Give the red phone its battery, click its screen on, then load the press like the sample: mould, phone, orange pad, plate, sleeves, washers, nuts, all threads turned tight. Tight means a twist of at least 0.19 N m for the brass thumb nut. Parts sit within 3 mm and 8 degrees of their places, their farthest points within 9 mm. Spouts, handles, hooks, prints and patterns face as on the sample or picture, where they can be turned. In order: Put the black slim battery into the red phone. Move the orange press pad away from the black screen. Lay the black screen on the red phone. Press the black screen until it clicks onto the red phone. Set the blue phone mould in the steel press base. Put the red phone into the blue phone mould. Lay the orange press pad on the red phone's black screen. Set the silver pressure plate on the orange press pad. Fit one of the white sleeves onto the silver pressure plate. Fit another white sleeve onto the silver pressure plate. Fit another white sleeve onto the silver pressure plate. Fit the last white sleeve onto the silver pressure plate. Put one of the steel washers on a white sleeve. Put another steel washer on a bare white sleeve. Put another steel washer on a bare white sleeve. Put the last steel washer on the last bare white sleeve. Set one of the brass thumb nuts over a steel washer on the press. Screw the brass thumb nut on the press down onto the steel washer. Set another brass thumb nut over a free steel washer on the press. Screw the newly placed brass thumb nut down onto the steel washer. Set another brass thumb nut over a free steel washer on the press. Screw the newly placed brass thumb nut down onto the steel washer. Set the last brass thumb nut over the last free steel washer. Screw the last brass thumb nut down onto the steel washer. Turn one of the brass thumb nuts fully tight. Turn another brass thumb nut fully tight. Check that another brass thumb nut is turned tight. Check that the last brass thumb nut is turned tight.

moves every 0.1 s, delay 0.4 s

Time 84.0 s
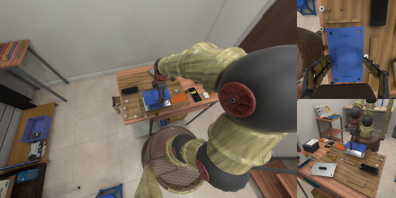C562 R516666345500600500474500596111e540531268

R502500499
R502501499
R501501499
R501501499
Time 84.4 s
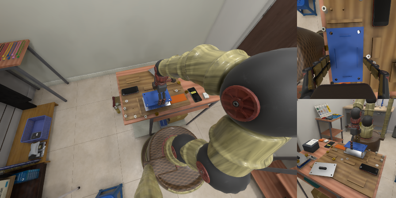C562 R517667344500600500474500596111e541531267

hold
hold
hold
R501502499
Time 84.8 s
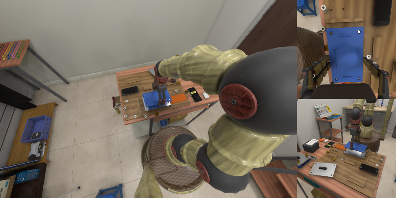C562 R517668344500600500474500596111e540531267

R501508499
R501517499
R501523499
R501524499
R501521500
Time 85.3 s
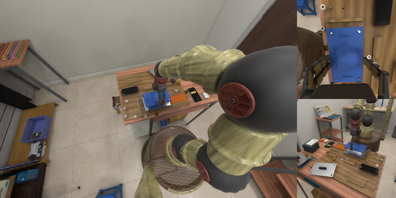C562 R517669344500600500474500596111e540531268

R501514499
R501509499501500500513
R501503499
hold
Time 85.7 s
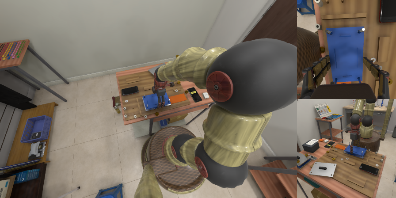C562 R517679344500600500474500596111e538533275

hold
hold
hold
hold
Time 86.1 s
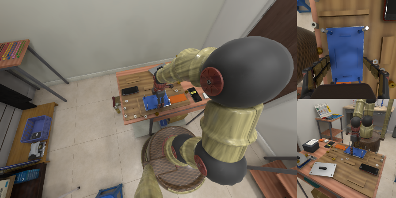C562 R517683344501600500474500596112e537535278

hold
R501492499
R501483500
R498469501
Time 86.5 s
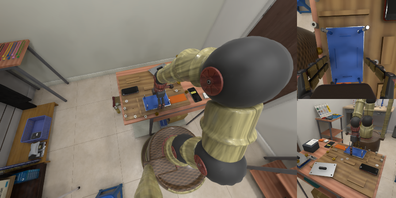C562 R517683344500600500474500596124e537535278

R494459502500500500460
R483457507499500500460
R471463513499500500460
R460476519
R454487521
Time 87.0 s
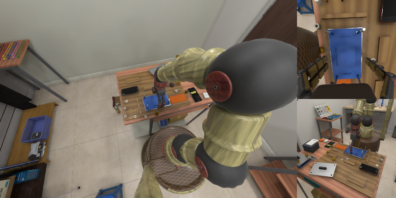C562 R516677344500600501474499596124e538533273

R452495521
R451498521501500501465
R451498522
R451499522
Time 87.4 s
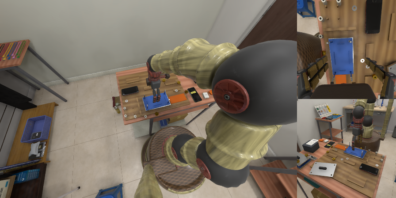C562 R505663349501600500474500597124e537531272

R452502521
R455507520
R465518516
R476527511
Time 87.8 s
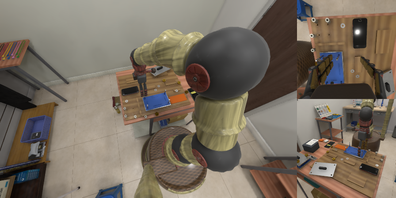C562 R485661358501600500474500597093e529534282

R488527505
R496519501
R500509499
hold
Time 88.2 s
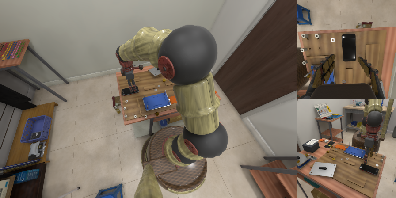C562 R467665366501600500474500597083e518539293

hold
hold
hold
hold
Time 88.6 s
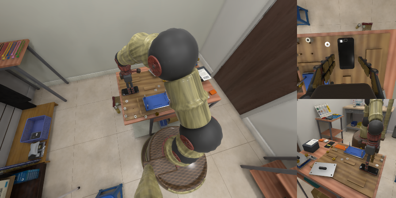C562 R464674367500600500474500597083e514543298

R502502499
R501506499
R501512499
R500515500
R501514499
R501510499
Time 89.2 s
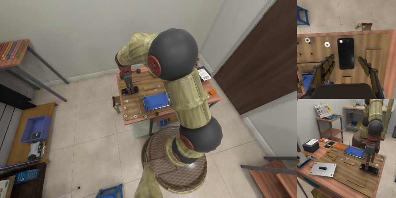C562 R464674367500600500474500597083e514543298

hold
R502500499
hold
R501498499500500500478
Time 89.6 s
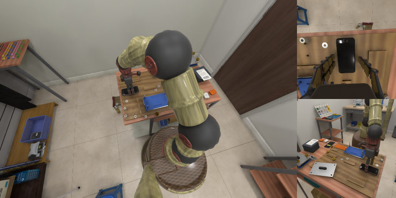C562 R464680367500600500474500597083e512545301

hold
hold
hold
hold
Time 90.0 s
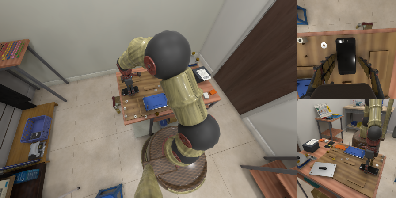C562 R464682367500600500474500597083e512546301

hold
hold
hold
hold
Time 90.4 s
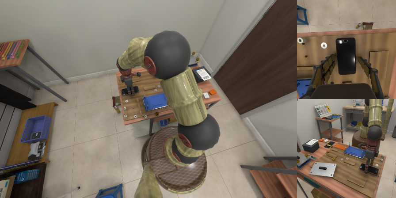C562 R464682367500600500474500597081e512546301

R501499500500500501493
R501499500500500501504
hold
R501499499
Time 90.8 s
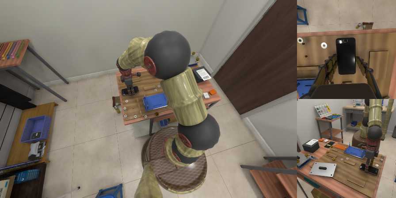C562 R464682367500600500474500597066e512546301

hold
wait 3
R501492499
R502484499
R503470499
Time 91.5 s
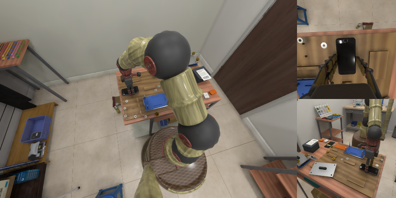C562 R464682367500600500474500597066e512546301

R507459497
R517455492
R529460487
R540472483
R546484481
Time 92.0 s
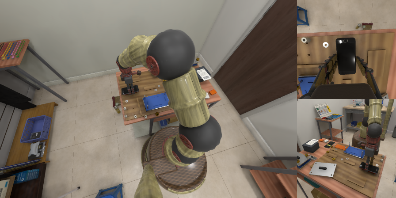C562 R464676367499600500474500597066e514543298

R549494480499500499500
R549498480
R550499479
R550499479
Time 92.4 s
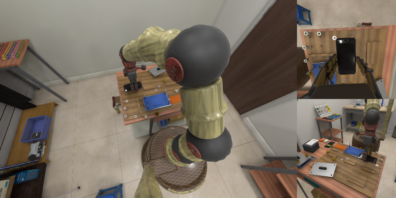C562 R474661363499600501474499597066e524536287

R550498479
R549499479
R544500482
R536503485
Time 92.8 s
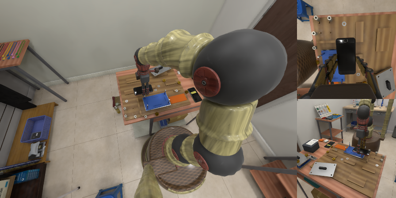C562 R494660355499600500474500597066e534532276

R523507491
R512510495
hold
R502501500
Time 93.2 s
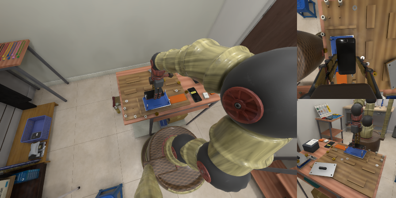C562 R513660347499600500474499597066e541531265

R501498499
hold
hold
hold
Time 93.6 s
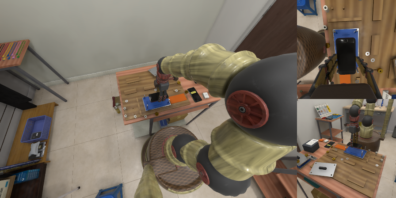C562 R519664344500600500474500596066e541531264

hold
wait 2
R499501499
R497506499
R494514498
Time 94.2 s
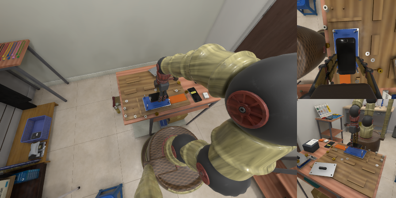C562 R519664344500600500474500597066e541531264

R493521498501499499500
R495525498
R499524499
R501518499
R501511499500500501510
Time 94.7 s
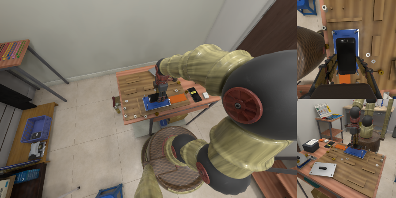C562 R518667344500600500474500597066e541531267

R501504499500500500509
hold
hold
hold
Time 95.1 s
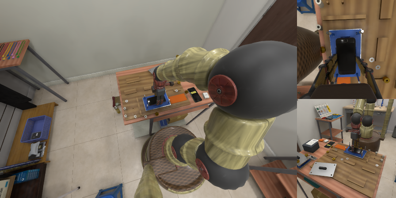C562 R516677344501600500473500596066e538533273

hold
hold
hold
R501492499
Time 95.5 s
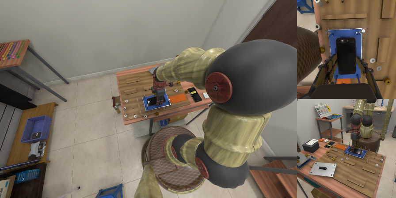C562 R516678344501600500473500596069e538534275

R502484499
R507472500
R514464501500500501505
R526464504
R538471506
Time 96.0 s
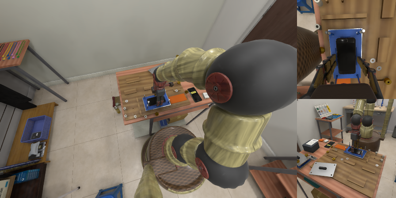C562 R516678344501600500473500596075e538534274

R546483508
R550492509
R552498509
R553501509
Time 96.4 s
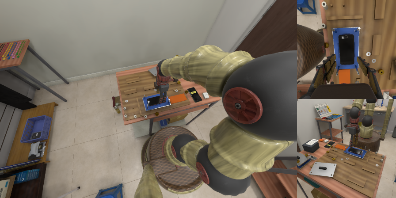C562 R522665345500600501473499596075e542531265

R551507508500501499500
R546516507
R534527505
R522533503
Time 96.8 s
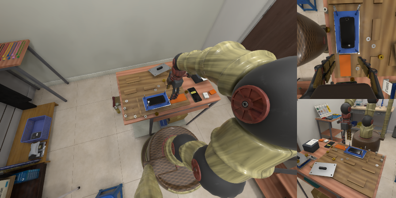C562 R541661349499600500473499596080e543530263

R511529501
R504519500
R500509499
hold
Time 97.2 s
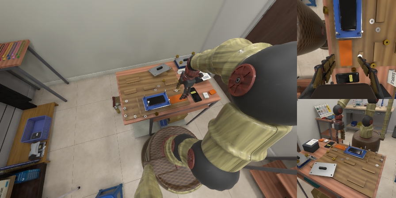C562 R559667352499600500474500596080e546532272

R500499499
hold
hold
hold
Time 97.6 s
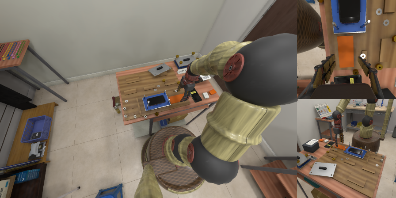C562 R561676352500600500474500597080e547534278

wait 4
R500502499
R500507499
R500512498
R500515498
R500514498
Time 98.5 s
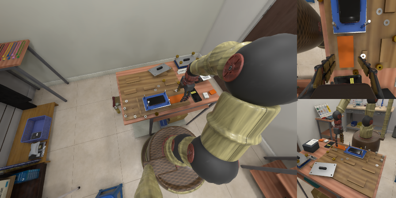C562 R561676352500600500474500597080e547534278

R500510499
hold
R500500499
hold
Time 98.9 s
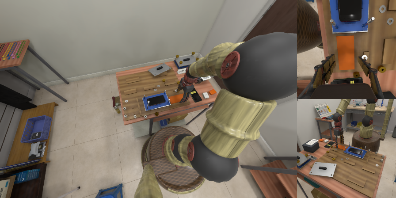C562 R561681352500600500474500597080e548535282

R500499499500500500479
hold
hold
hold
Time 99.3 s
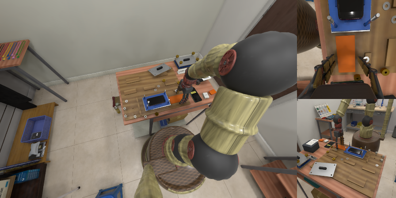C562 R561684352500600500474500597080e548536284

hold
hold
hold
hold
R500498499500500500495
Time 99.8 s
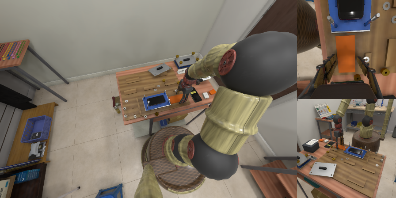C562 R561684352500600500474500597070e548536284

hold
hold
hold
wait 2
R500492499
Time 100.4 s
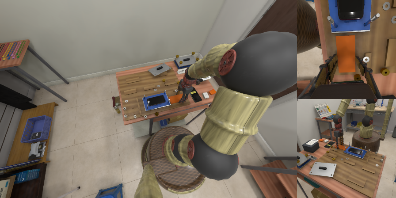C562 R561684352500600500474500597063e548536284

R501483499
R501469499
R500458499
R496452499
R490455498
R477469496
R463483493
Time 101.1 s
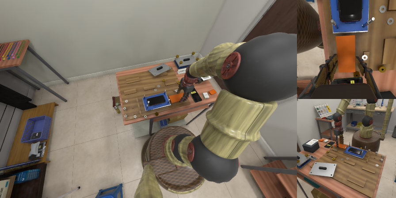C562 R561678352500600500474500597063e547534279

R452494491
R448497491
R446499490
R447500490
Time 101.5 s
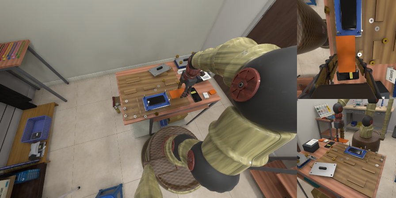C562 R557661351500600501474500597063e544531267

R452501491
R461503492
R475507495
R489510497
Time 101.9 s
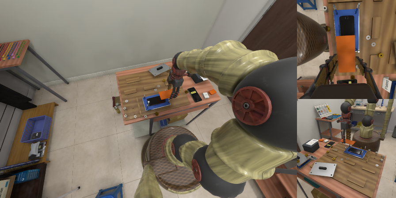C562 R536659348501600500474500597063e543530262

R498508499
hold
hold
hold
